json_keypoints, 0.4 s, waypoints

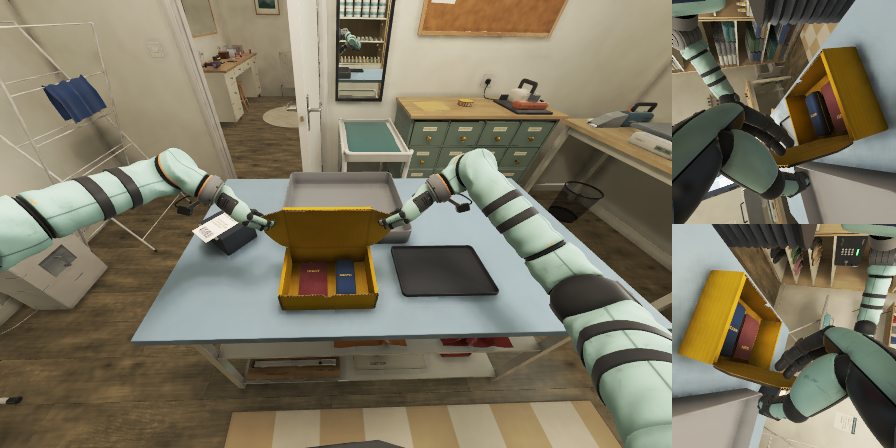R 577 -180 180, 50 49 -71, -71 71 -1, 30, tips 13 19 104, 17 61 105, 3 62 105. L 593 124 181, 46 -54 -71, 78 63 2, 30, tips 13 -18 104, 18 -60 105, 4 -61 105. Base. Head -5 34. Camera 165 -8 553, 73 -7 -68, -9 -100 1
{"right": {"points": [516.8, -239.4, 265.6, 594.8, -198.2, 180.4, 559.2, -162.7, 179.9], "thumb": [13.0, 18.6, 104.2], "index": [17.4, 61.3, 105.0], "middle": [3.5, 61.8, 104.8]}, "left": {"points": [538.3, 189.0, 265.9, 612.2, 139.6, 181.6, 573.6, 108.5, 180.6], "thumb": [12.8, -18.1, 104.1], "index": [17.8, -60.0, 105.4], "middle": [3.6, -60.6, 105.3]}, "base": [0.0, 0.0, 0.000], "head": [-0.088, 0.588]}

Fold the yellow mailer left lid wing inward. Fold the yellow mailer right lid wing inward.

{"right": {"points": [517.9, -233.7, 258.7, 590.9, -189.1, 172.3, 563.4, -161.7, 172.1], "thumb": [13.1, 23.9, 104.2], "index": [17.3, 54.5, 105.0], "middle": [3.5, 55.0, 104.7]}, "left": {"points": [537.2, 183.1, 258.4, 606.2, 129.7, 173.9, 577.6, 106.6, 173.1], "thumb": [12.8, -22.4, 104.1], "index": [17.8, -51.6, 105.4], "middle": [3.6, -52.2, 105.3]}, "base": [-0.1, 0.2, 0.000], "head": [-0.087, 0.590]}
